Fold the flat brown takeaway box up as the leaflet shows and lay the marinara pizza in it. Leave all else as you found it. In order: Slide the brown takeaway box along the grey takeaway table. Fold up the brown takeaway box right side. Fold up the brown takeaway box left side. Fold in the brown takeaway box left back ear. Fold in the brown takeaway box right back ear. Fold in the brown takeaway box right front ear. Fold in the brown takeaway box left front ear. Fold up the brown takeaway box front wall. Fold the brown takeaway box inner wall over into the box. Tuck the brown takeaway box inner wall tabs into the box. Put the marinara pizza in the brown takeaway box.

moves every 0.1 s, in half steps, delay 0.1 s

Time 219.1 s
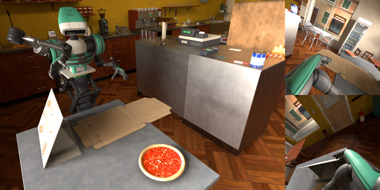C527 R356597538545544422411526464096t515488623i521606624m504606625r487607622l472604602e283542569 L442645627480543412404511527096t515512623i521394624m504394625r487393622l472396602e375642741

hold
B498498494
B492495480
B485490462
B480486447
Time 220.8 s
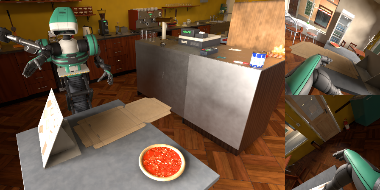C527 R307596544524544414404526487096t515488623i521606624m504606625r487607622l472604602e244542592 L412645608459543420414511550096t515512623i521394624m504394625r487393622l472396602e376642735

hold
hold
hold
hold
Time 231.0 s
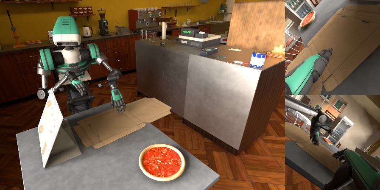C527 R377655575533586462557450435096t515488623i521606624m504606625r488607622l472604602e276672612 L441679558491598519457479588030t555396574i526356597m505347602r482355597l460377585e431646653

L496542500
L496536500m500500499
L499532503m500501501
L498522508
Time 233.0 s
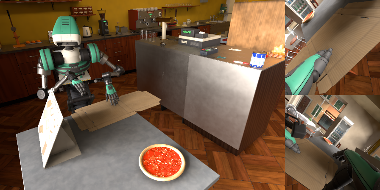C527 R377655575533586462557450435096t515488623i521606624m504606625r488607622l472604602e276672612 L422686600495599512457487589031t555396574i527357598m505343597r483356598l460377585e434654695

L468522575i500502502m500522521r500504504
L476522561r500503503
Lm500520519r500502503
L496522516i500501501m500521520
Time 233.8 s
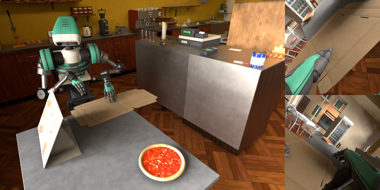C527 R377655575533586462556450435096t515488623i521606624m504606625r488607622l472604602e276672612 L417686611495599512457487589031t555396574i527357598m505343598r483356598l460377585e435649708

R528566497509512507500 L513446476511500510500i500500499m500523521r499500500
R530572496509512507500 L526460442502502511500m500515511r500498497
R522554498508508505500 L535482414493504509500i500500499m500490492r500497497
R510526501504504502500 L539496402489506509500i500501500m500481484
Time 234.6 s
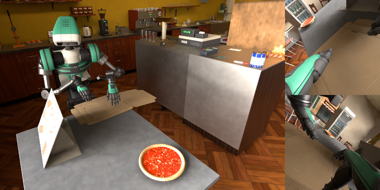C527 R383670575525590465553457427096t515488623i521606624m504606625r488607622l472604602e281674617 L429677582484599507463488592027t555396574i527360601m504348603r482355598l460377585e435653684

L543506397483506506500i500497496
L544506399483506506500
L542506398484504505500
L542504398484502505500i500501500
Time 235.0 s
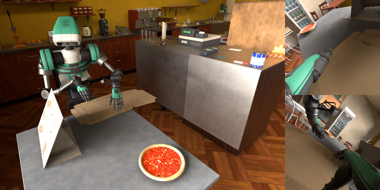C527 R383670575525590465553457427096t515488623i521606624m504606625r488607622l472604602e281674617 L437679561479598498468495595028t555396574i527359601m504347602r482355598l460377585e432653668

L542504398483504506500i500497496
L544506399483504506500
L534506424488502503500
L516502465493500500500
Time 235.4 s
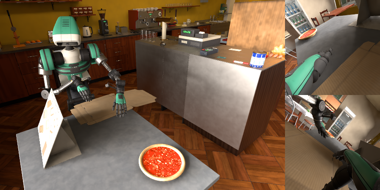C527 R383670575525590465553457427096t515488623i521606624m504606625r488607622l472604602e281674617 L445680539474596489472503596028t555396574i526360601m504347602r482355598l460377585e428647650

hold
hold
L503500501i500501500
Li501497496
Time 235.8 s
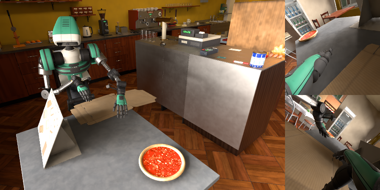C527 R383670575525590465553457427096t515488623i521606624m504606625r488607622l472604602e281674617 L446680537474596487472505596028t555396574i526359601m504347602r482355598l460377585e427644646

Li500498498
Lt502501501i500506503m500504504r500501501
Lt505503502i498530512m500523515r501513510l501504504
Lt507505503i497550508m501545515r503537517l504520512
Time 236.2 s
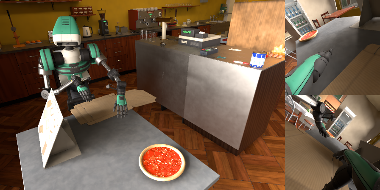C527 R383670575525590466553457427096t515488623i521606624m504606625r488607622l472604602e281674617 L446680537475596487472505596025t556397575i526364604m504349604r482356599l460377585e427644646

Lt505506504i498547498m501551507r504556510l507540511
Lt505505503i499528494m501542497r503548499l506541503
Lm500523495r502530491l504530495
Li500505498m500511498l502515495
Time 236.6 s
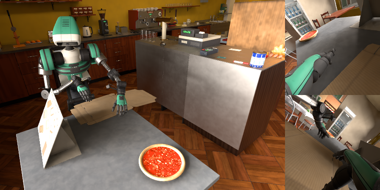C527 R383670575525591466553457427096t515488623i521606624m504606625r488607622l472604602e281674617 L446680537475596487472505596000t563403579i523416607m505407615r486414610l467420596e427644646

Lt501501501i500503498m500506497
L496500509l500504498
L489500544495500499500
L484500582491500496500
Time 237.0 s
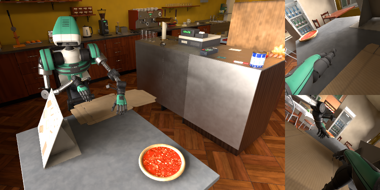C527 R383670575525591466553457427096t515488623i521606624m504606625r488607622l472604602e281674617 L446680538475596487472506596000t564404580i523420605m505416611r487421606l468431592e427645647

L479500601490502495500
L477502598492502495500
L480514572
R499500498 L487526545498500501500
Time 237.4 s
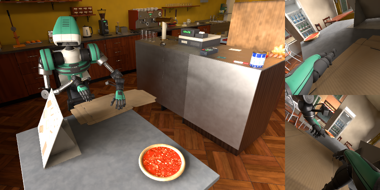C527 R383670575525590466553457427096t515488623i521606624m504606625r488607622l472604602e281674617 L442680557479596480472514595000t564404580i523420605m505416611r487421606l468431591e431655669

L494536525
L498536513
L505522492
L508512479
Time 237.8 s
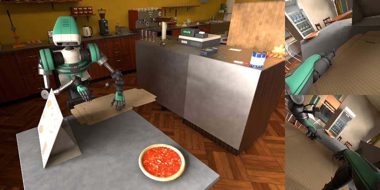C527 R383670575525590465553457427096t515488623i521606624m504606625r488607622l472604602e281674617 L441686561479595479472515595000t564404580i523420605m505417610r487422605l468431591e430658677

L513512471r499499502
L513506471m499498502
L508486481r499498503
L504466484m499497502r500497503
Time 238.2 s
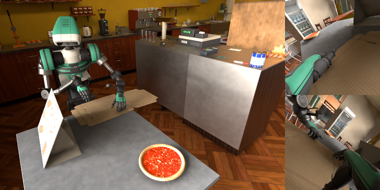C527 R383670575525590465553457427096t515488623i521606624m504606625r488607622l472604602e281674617 L443686556479596479472514595000t564404580i523420605m505417610r487423605l468431591e430657671

L507456456r500498501
L510460424m501500500r500500499
L511468402
L514472403499500498500r500501499
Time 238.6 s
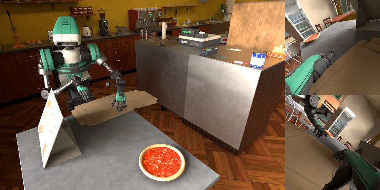C527 R383670575525590465553457427096t515488623i521606624m504606625r488607622l472604602e281674617 L445678545478595480472513595000t564404580i523420605m505415612r486421606l468431591e430653661

L510482438
hold
L500500500
hold
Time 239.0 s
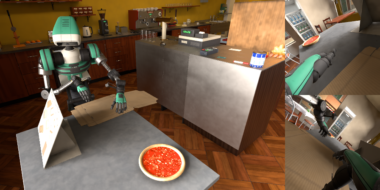C527 R383670575525591466553457427096t515488623i521606624m504606625r488607622l472604602e281674617 L446675535478596480473514595000t564404580i523420605m505415612r486422606l468431591e427645647

R500504500 L500504500
R502518503 L502520503
R503530505 L502536508
R503532505 L501538509
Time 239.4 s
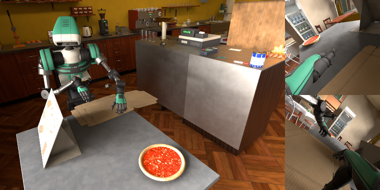C527 R383673575525591466553458427096t515488623i521606624m504606625r488607622l472604602e281674617 L446678535479596480472514595000t564404580i523420605m505415612r486422606l468431591e427646648

R502528503e491500501 L499528505
R501524502e492500498 L498520504500502500500
R499520498 L496516505
R500514500 L489510513
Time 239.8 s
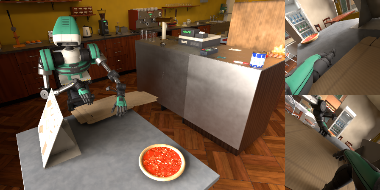C527 R384678576525591466553457427096t515488623i521606624m504606625r488607622l472604602e279675618 L446684536478596480473514595000t564404580i523420605m505415612r486422606l468431591e426648649

R500510500500502500500 L482506525
L479502531
L478500529
L486500520
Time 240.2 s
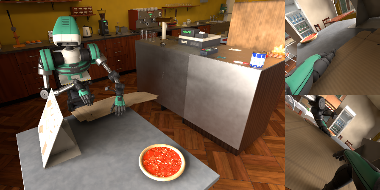C527 R384680576525591465552458426096t515488623i521606624m504606625r488607622l472604602e278675618 L443685541479596480473514595000t564404580i523420605m505415612r486422606l468431591e427652655

hold
R500500500
hold
R503494501
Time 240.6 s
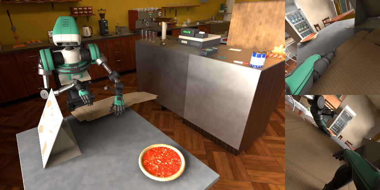C527 R384680576525591465552458426096t515487623i521606624m504606625r488607622l472604602e278675619 L442685543479596480473514595000t564404580i523420605m505415612r486422606l468431591e427654657

R513476499505498501500
R528460497512498504500e547492465
R543466486521498504500e560480436
R556482476529496501500e561472424
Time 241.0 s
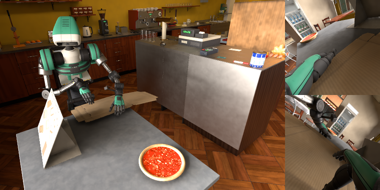C527 R388675575523593471554463424096t515488623i521606624m504606625r488607622l472604602e283674616 L442685543479596480473514595000t564404580i523420605m505415612r486422606l468431591e427653657

R560494468533496501500e560464425
R562494467535496500500e557458428
R561496466537496499500e553450433
R560498468537496499500e547450439
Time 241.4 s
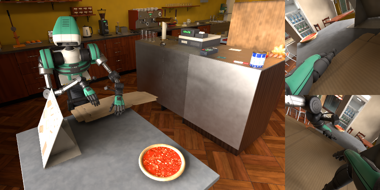C527 R400674570522597494556482419096t515488623i521606624m504606625r488607622l472604602e296667600 L442685543479596480473514595000t564404580i523420605m505415612r486422606l468431591e427653657

R549504473529496499500e534456452
R534514482521498499500e520470467
R515524491e503488486
R505532497
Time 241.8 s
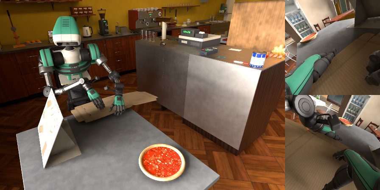C527 R409676566522597513558498418096t515488623i521606624m504606625r488607622l472604602e303658590 L442686543478596480473514595000t564404580i523420605m505415612r486422606l468431591e427653657

R500536500
R498540501 L498496501
R498548501 L492490507
R498552501 L488484514i500501498
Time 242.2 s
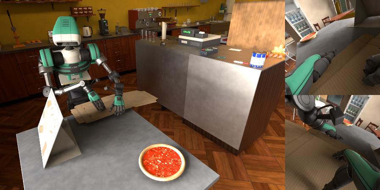C527 R410681565524596511558495418096t515488623i521606624m505606624r488607621l472604602e302659590 L441686544478596481473513595000t564404580i523419606m505415612r486422606l468431591e427653657

R497542502 L487476517e512504523
L486472515i501503497
Rm499502502 L484472516i501505497
Rt499502501r499500500 L484476519i502506497
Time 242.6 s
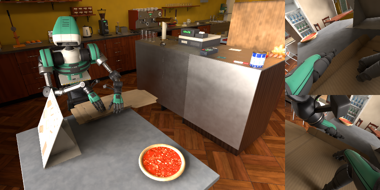C527 R410682565525596511558494418096t516487623i521606624m505605624r488607621l472604602e302659591 L439683547479596481473513595000t564404580i522416606m505416612r486422606l468431591e428654661

Rm498502502 L482482520i502506497
Rr499500500 L481488523i501507497
Rm498502502 L482498525i501507497
Rt499502501m498503502 L482506525i501508497
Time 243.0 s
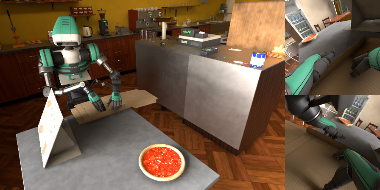C527 R410682565525596511558494418096t516487623i521606624m505606625r487607621l472604602e302660591 L435680552479596480473514595000t564404580i523416605m505416612r486422606l468431591e429656665

L481514523
L485516521i500509497
R498540501 L491514512
Rm497502501 Li499507499
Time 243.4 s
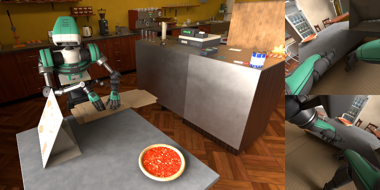C527 R410682565525596510557494418096t516488623i521606624m505606626r487607621l472604602e302660591 L432681556479595479473515595000t564404580i524420603m505415612r486421606l468431591e428658670

Lm499502499
Rt498501500 L501510502503500501500
Li500503501
hold
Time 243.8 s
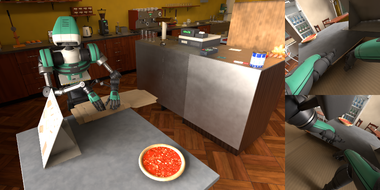C527 R410682565525596511558494419096t515488623i521606624m504606626r487607621l472604602e302660591 L432681556479595479473515595000t564404580i523422603m504416611r486421606l468431591e428658671

L501510502503502501500i500502502r501501500
L496512505503506501500
Rt499502501 L494506506503508501500i499501502
L504484495m501501500
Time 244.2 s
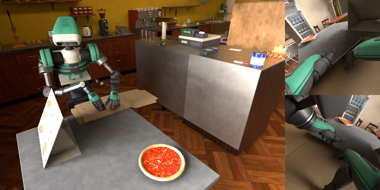C527 R410682565525596511558494419096t515487623i521606624m504606625r487607621l472604602e302660591 L432681557479596479475515596000t564404580i523422604m504415611r487421606l468431591e429658672

R498538501 L518460483i499498500m501503500
R498526501 L527444475i500497500
R499514498m498503501 L526446477500502500500
R502512487m498502500 L512468493495508499500r499500500
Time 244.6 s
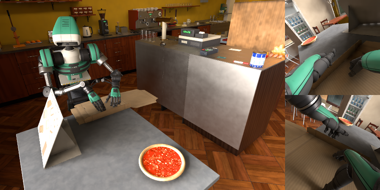C527 R410682566524596511558495419096t515489623i521606624m504607626r487607621l472604602e302660591 L435672554478596481476514596000t564404580i523421605m505417611r487422606l468431591e431655667

R506514475 L495492510488514496500m500499500
R506514471 L486504520485518495500
R504510472t501499500 L487506522485518495500
R501500483 L488506519488516496500
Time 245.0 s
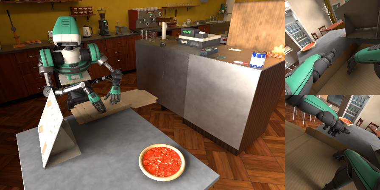C527 R411682562524596512558495419096t514489623i521606624m504606625r487607621l472604602e304658590 L434669556479594475487523597000t564404580i523420605m505416611r486422606l468431591e432654670

R498486497 L488506519488516496500
R494464506503504501500 L486504520486518497500
R489448513499506498500m501498500 L485504521485518495500
R481454523491506496500m502498500e488498496 L486504523485516495500
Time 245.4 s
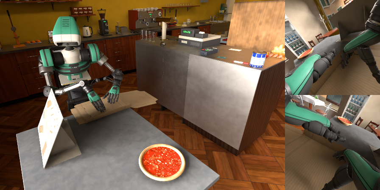C527 R411677561523596512556497418096t515488623i521606624m502609625r487607621l472604602e305657589 L431670559479592468500532595000t564404580i523420605m505416611r486422606l468431591e432656677

R475468532484504496500m502498500 L486506523486516497500
R471480541476500491500 L485506521488518496500
R469490546471500490500 L486504520488518496500
R467494550468500489500 L486504520485518495500
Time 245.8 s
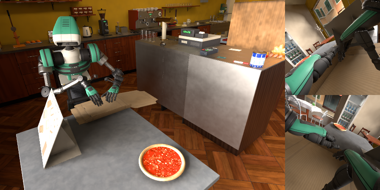C527 R406670567529596498554482418096t515488623i521606624m504607625r487607621l472604602e299659589 L428671564478590462513541590000t564404580i523420605m505416611r486422606l468431591e432657684

R467494550468498489500 L485504521485518495500
R467494550468498489500 L486506523486516497500
R467494550468498489500e454514513 L487504522486516497500
R467494550468500489500e456512512 L486506520488518496500
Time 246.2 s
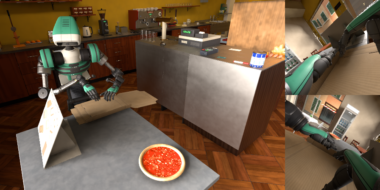C527 R399668577537590476552459425096t515488623i521606624m504607625r487607621l472604602e289664593 L425672568476586456525550583000t564404580i523420605m505416611r486422606l468431591e431658689

R466496548467500487500e458510516 L486504520487518494500
R466496548467498487500e461510516 L486504520485518495500
R467496550468498489500e464508517 L488502519486516497500
R469496549468498489500e468508517 L493504511
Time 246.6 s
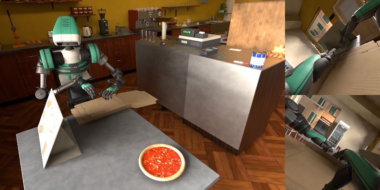C527 R392666587545578456548438438096t515488623i521606624m504607625r487607621l472604602e280666596 L422672572474582450537557574000t564404580i523420605m505416611r486422606l468431591e429659692

R470496544471500490500e473504514
R481500527483500494500
hold
hold
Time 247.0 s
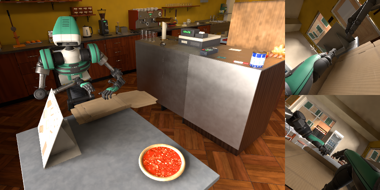C527 R387665594549567444544426450096t515488623i521606624m504607625r487607621l472604602e275667599 L422672573473582449539558572000t564404580i523420605m505416611r486422606l468431591e428660693

hold
Li500499500
Lt499499499i501490505m500496503r500499501
Lt497496497i502468508m500477509r500488506l500497502
Lt496494495i503448498m500454506r498464508l498481508
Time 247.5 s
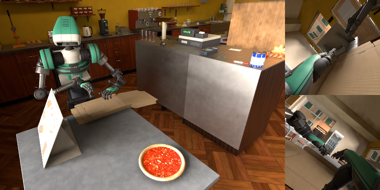C527 R387665593549567445544426449096t515488623i521606624m504607625r487607621l472604602e275667599 L422672573473582449539558572000t564404580i523418606m505415612r486422606l468431591e428660693

Lt494494496i503450487m500446495r497444497l495460504
Lt493496498i501473488m500458486r497454491l493455494
Lt495497499i501490492m500477486r498471485l495470491
Li500499499m500490491r499489490l498487492
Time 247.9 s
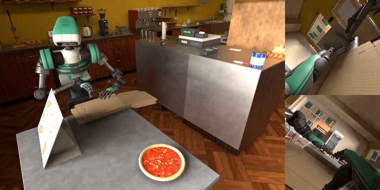C527 R387665593549567445544426449096t515488623i521606624m504607625r487607621l472604602e275667599 L422672573473582449539557572023t558398575i526361601m505358612r483368608l463393597e428660693

Lt501504503i496511511m499506504r500497497
Lt499516510i491542526m499547521r501522514l501509506
Lt492530513i490573526m500592504r504575515l505543515
Lt480541508i495577513m502594466r507597479l514574494
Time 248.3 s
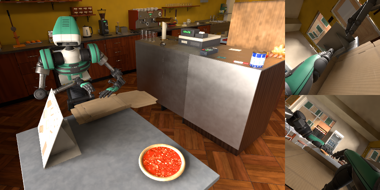C527 R388665593549567445544426449096t515488623i521606624m504607625r487607621l472604602e275667599 L422672573473582449539558572018t555401580i522373612m504363615r483362604l461382591e428660693

Lt470544498m502559453r506574452l514567467
Li501522497r504530452l518535460
Li500504499l508507476
Lt494505497i500503499m500500494l501501492
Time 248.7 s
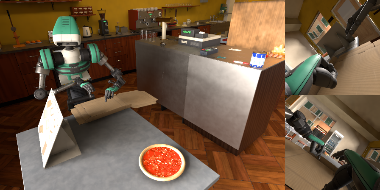C527 R388665593549567445544426449096t515488623i521606624m504607625r487607621l472604602e275667599 L422673573473582449539558572000t529449585i517448626m506456580r490460573l477460570e428660693

R499506503 L499504503t498502497l501500495
R498532508 L498524508t499501498i501504499l500499496
R496558516 L498544513t499501498
R496572521 L498552515
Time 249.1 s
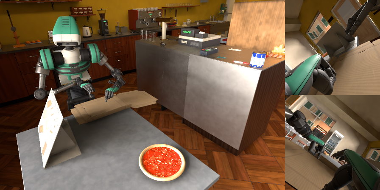C527 R387670595549567445544426449096t515488623i521606624m504607625r487607621l472604602e274668601 L422676574473582449539557572000t523456582i517452625m506456574r490460566l478461560e426661695

R501566513 L498550515t499500499
R516540484e509498495 L495544515t499500499
R529510459e518492480 L493536511
R526484461500500500500e518492480 L493532509i500503499
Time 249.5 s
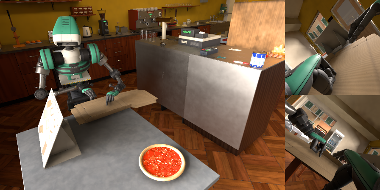C527 R388680596549567444544426450096t515488623i521606624m504607625r487607621l472604602e274668602 L422683577473581449539558572000t522456581i517450625m506456574r490460566l478461559e423663697

R514470477
R509460480 Li501509497
R511460479t500510504 L492526498i502512497
R514460480t501513505 Li502515496
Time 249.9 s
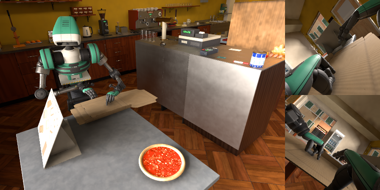C527 R391676591549567445545426450096t514479619i521606624m504607625r487607621l472604602e276667600 L422684578473581447538559571000t521456580i515442627m506456574r490460566l478461559e422663698

R516460476t501517506 Li503518495
R519464473t502522508 Li503521494
R523468468t502525509
R525478464t503526509 Li504523493
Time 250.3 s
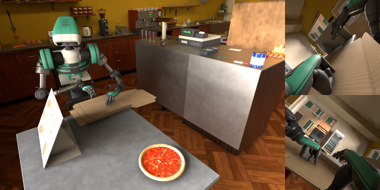C527 R393670588549568445545427449096t514476618i521606624m504607625r487607621l472604602e278666598 L421685577473581447538559571000t521456580i515439628m506456574r490460566l478461559e422663697

R525490460t503525508e516490481 Li504524493
R523498461t503523506 Li504525492
R525508460t503525507 Li505527491
R524518462t502523506
